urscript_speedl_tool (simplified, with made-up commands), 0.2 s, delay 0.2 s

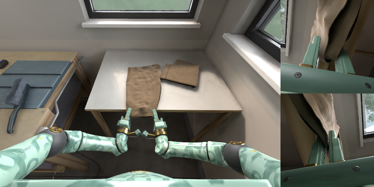R 84 610 357, -15 4 99, -2 -100 3, 8. L -65 621 368, 19 7 98, -1 100 -7, 26. Base. Head 0 50. Camera 613, 0 77 64, 100 0 0

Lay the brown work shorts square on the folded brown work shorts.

right: speedl(in_tool([0.002, 0.001, 0.000, 0.00, 0.00, 0.00]), a=5)
right: rq_move(238)
left: speedl(in_tool([-0.002, 0.000, -0.002, 0.00, 0.02, 0.01]), a=5)
left: rq_move(218)
set_base([0.000, 0.000, 0.00])
set_head([0.00, 0.00])
